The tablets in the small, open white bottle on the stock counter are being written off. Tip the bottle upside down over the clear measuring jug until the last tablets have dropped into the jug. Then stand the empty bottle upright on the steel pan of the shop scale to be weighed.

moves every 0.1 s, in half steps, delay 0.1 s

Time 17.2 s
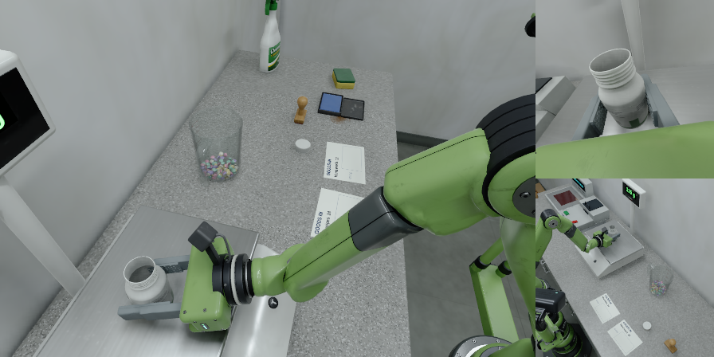C545 R454606299403523499499500600050

R500500500500500500525
hold
hold
hold
hold
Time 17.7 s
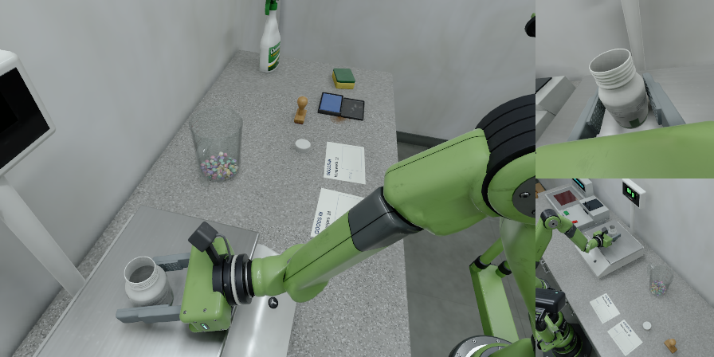C545 R454606299403523499499500600063

hold
R504500500500500500529
R520492500
R540478501
R558460501
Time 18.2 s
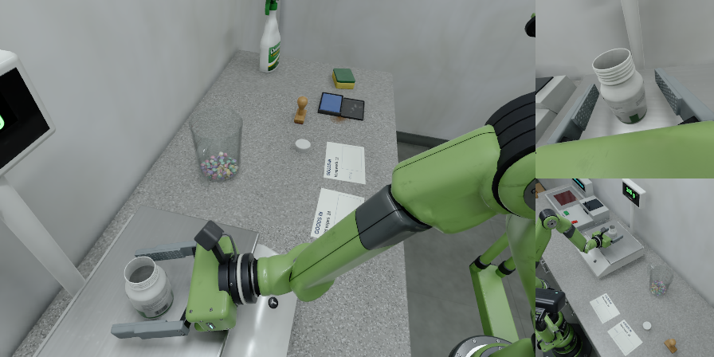C545 R457605299403523499499500600102

R567444502
R568430499
R562424500
R548430499
R534446502
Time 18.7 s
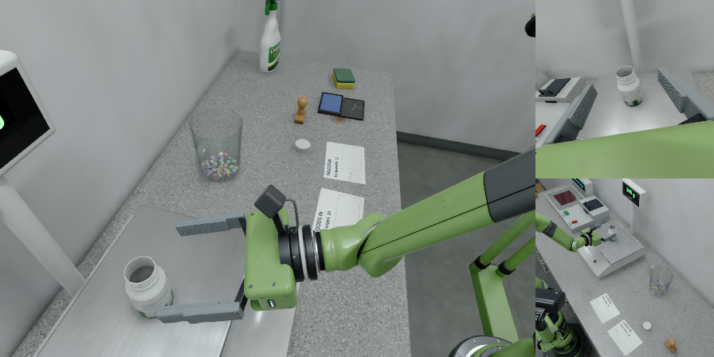C545 R475586299403523499499500600104

R518468500
hold
R500498500
hold
hold
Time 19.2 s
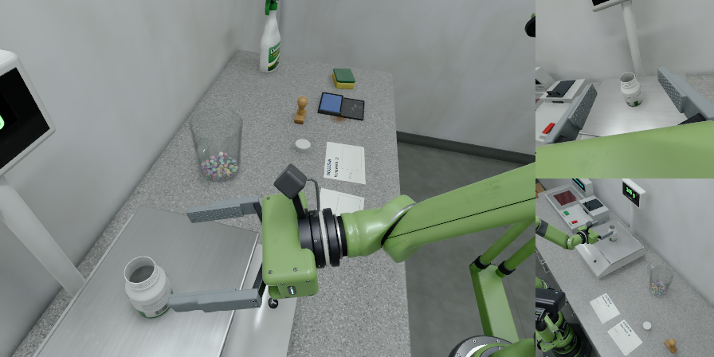C545 R477581299403523499499500600104

hold
hold
hold
hold
hold
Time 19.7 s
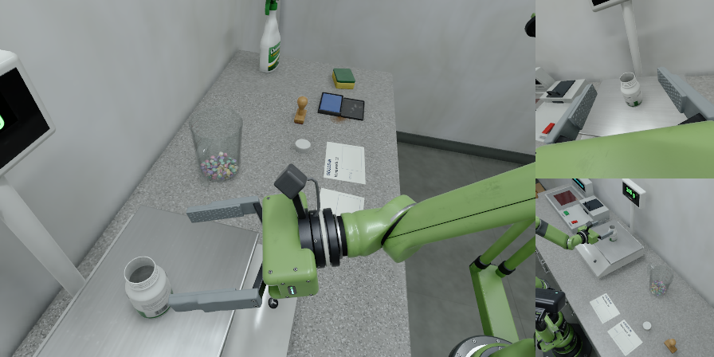C545 R477582299403523499499500600104

done
